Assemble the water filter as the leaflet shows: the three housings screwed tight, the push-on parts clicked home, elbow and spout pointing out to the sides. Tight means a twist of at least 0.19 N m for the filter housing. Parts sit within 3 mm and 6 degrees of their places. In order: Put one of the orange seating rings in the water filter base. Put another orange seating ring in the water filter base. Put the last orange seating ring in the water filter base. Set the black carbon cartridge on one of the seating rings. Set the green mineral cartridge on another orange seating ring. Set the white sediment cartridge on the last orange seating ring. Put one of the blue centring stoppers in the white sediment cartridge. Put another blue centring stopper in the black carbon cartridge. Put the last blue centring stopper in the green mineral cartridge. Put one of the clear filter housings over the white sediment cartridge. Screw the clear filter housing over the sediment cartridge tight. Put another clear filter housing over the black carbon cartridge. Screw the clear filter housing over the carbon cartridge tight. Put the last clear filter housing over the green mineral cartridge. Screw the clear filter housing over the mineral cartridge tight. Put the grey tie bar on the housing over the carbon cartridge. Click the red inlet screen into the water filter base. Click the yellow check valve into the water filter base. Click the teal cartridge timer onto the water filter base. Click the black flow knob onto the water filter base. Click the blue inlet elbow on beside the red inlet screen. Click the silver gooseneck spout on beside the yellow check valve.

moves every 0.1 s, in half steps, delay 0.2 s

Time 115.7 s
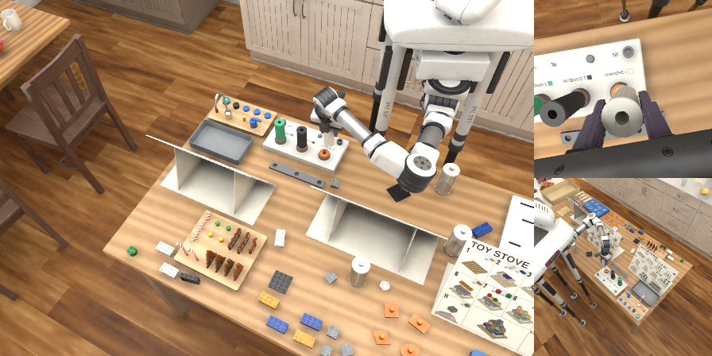C556 R534818508511597522591499458039e587766426

R501510498500502500500
hold
hold
R494504500
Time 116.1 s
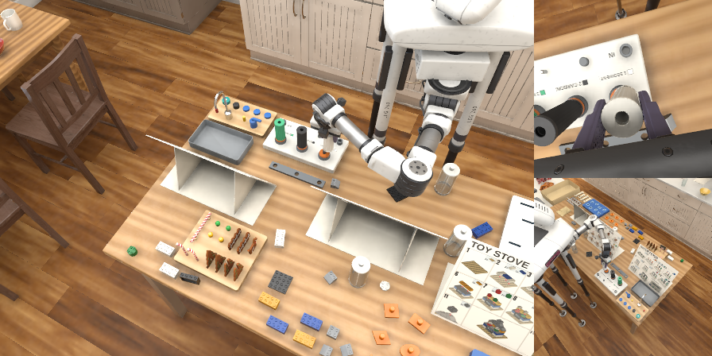C556 R534824508512597522588500453039e585771426

R485506500
R481510500
R483512501
R491520501
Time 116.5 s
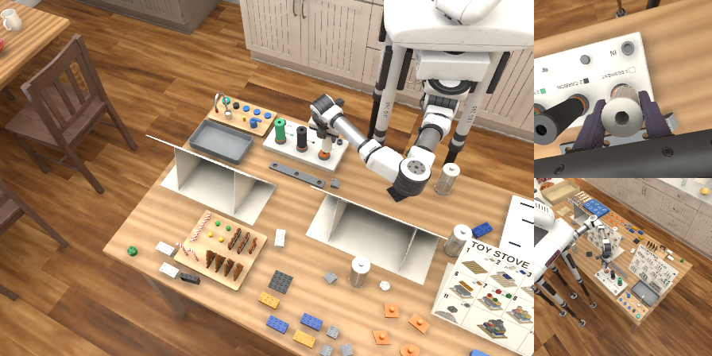C556 R532825508512597522588500453039e584772427

R498526499
R500526500
R500518500
R500510500
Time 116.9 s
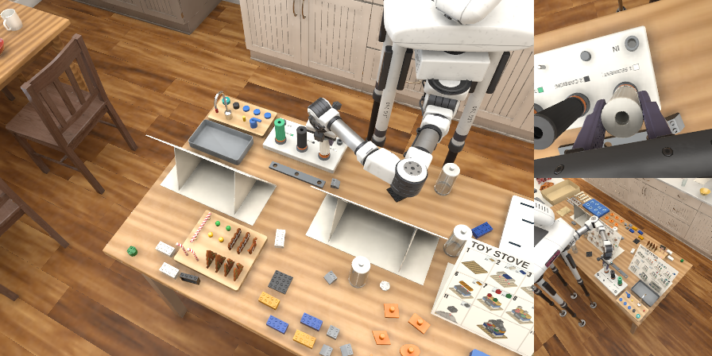C556 R531829508512597522588500453039e583774427

hold
hold
R501504498500500500516
hold
hold
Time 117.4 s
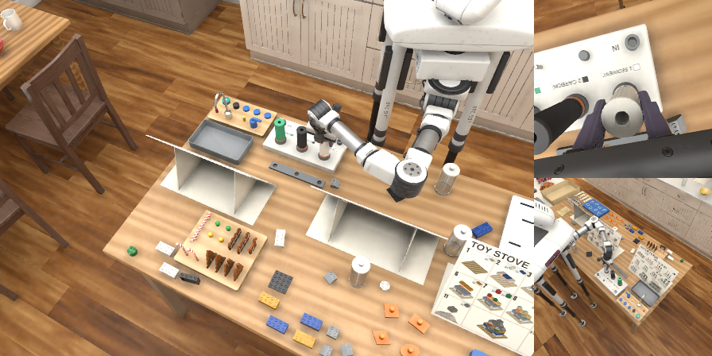C556 R531831508512597522588500453039e583775427

hold
R500500500
hold
hold
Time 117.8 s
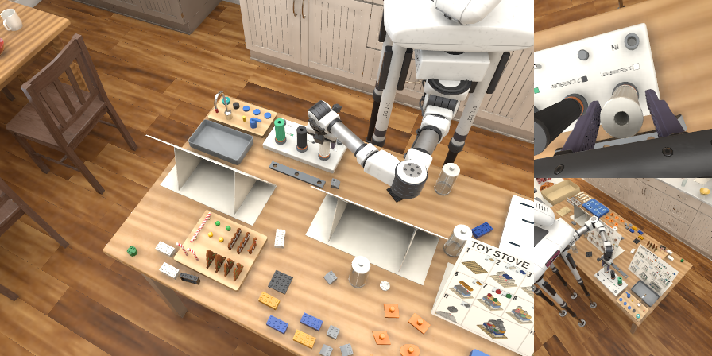C556 R531831508512597522588500453055e583775427

hold
R500478500
R499456502500500500493
R497438503498496501500
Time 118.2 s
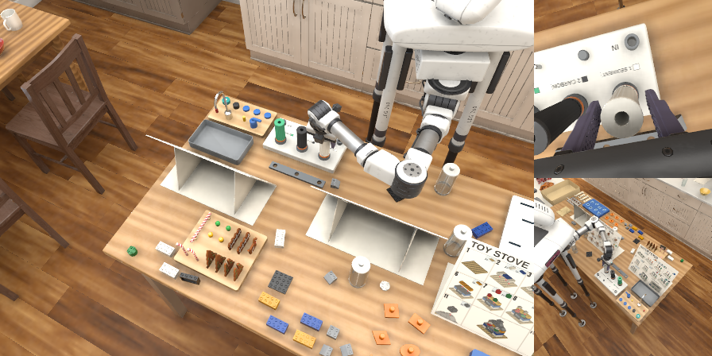C556 R531831508512597522588500453055e583775427

R488434511498492501500
R462444535498482501500
R436462560495474503500
R418482576493468502500
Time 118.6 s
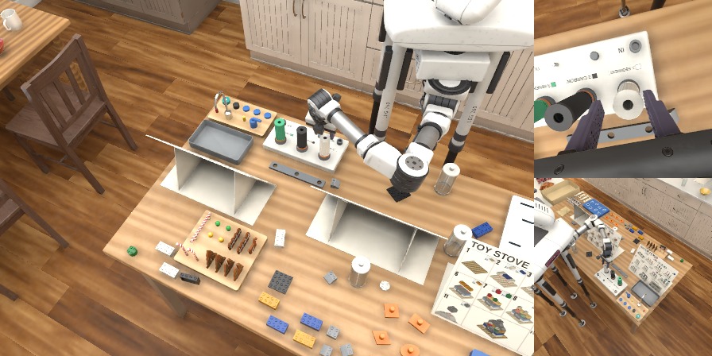C556 R528817511509597521591500459048e580767430

R413494580491464501500
R412502582493464504500
R412506582493464504500
R413512580493464504500
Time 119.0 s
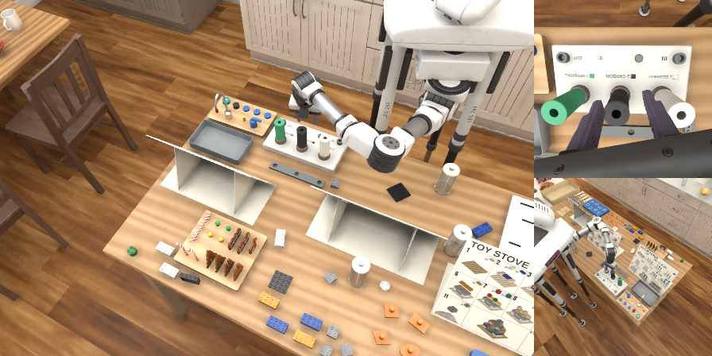C556 R513815525505598518598499479048e567761441

R415516581491464501500
R415520579491466501500
R415522579491466501500
R416528577493464502500
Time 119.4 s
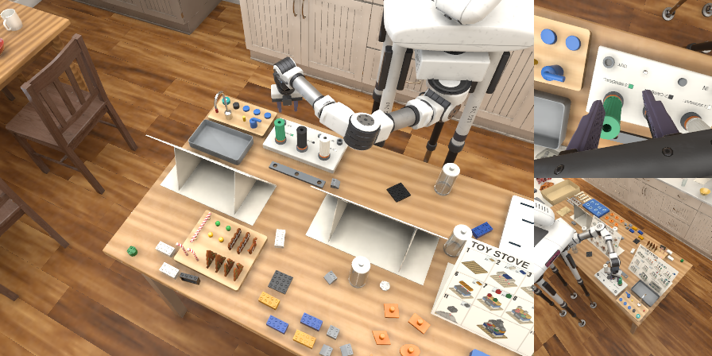C556 R495817542500599512600499504048e551758460

R416532577494464500500
R418538576492464500500
R421546574492464500500
R427558568492466500500
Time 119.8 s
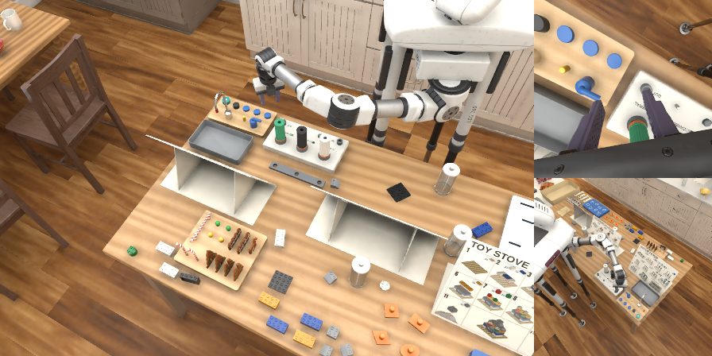C556 R478823558499600507596499528048e540761484

R439568557494468498500
R462570536496476499500
R481562513496486501500
R494538500498494501500
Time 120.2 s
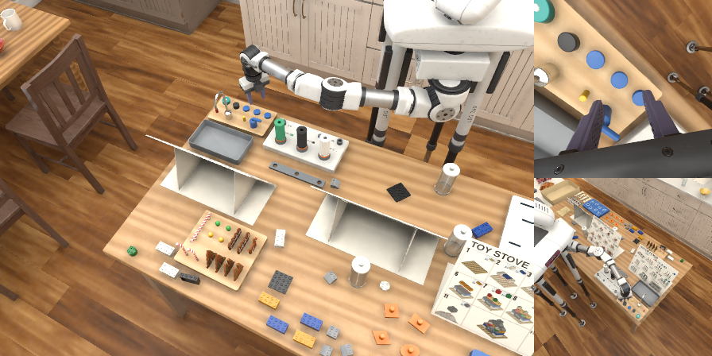C556 R464836571500600501586499551048e536773517

hold
hold
hold
R501516496
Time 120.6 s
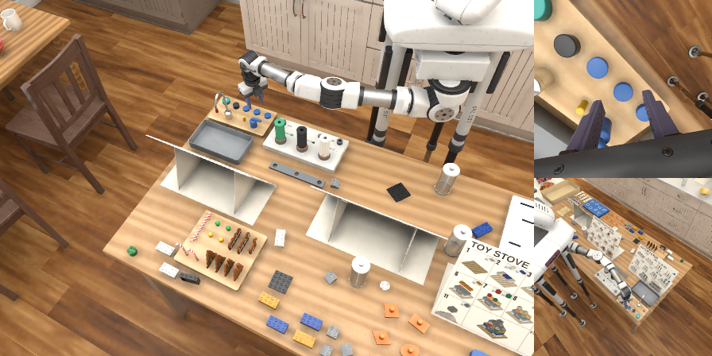C556 R463841571500600500584500554048e536776519

R502530494
R502542494
R501540498
R500536500
R500524500
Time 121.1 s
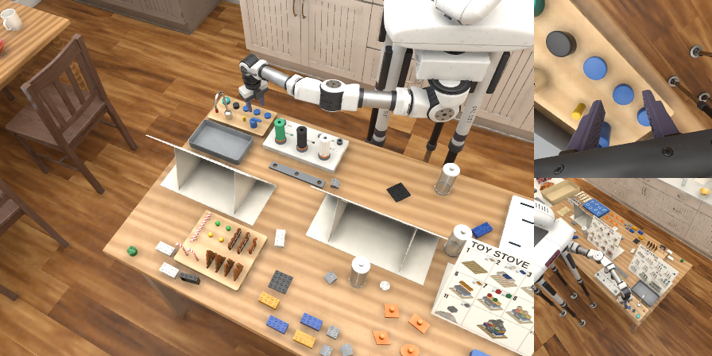C556 R463846571500600500584500554048e536778517

R500512500
hold
hold
R500500500500500500460
